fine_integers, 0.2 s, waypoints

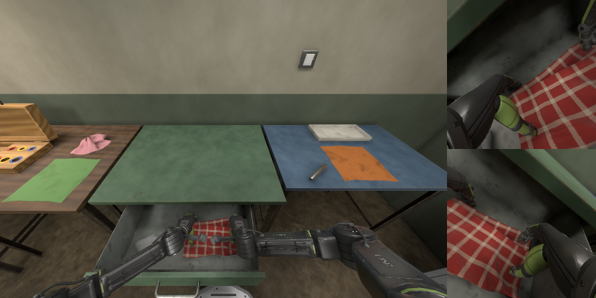R 375 -40 672, 2 9 -100, 100 0 2, 62, tips 15 6 125, 24 81 125, 6 86 125, -10 40 66, -22 39 59. L 391 144 640, 2 -9 -100, -100 1 -2, 96, tips 16 11 123, 21 -105 125, 4 -106 125, -12 -107 122, -28 -102 104. Base. Head 0 41. Camera 105 0 1413, 75 0 -66, 0 -100 0
37520,-4038,67185,-21793,-21867,-1158,6216,1476,609,12539,2386,8082,12538,605,8568,12511,-951,4013,6551,-2167,3950,5936,39144,14363,64016,21771,-21923,1167,9600,1552,1143,12276,2097,-10460,12460,414,-10647,12510,-1247,-10670,12161,-2772,-10185,10360,0,0,0,-2,7152

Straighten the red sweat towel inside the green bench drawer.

37025,-3098,67544,-21898,-21827,-1084,5028,1481,1120,12453,2386,7265,12540,604,7380,12511,-956,4001,6510,-2146,3917,5892,38882,15182,63813,21801,-21952,1206,9600,1489,945,12322,2094,-10570,12450,411,-10714,12531,-1262,-10735,12108,-2811,-10399,10240,-14,1,5,3,7153
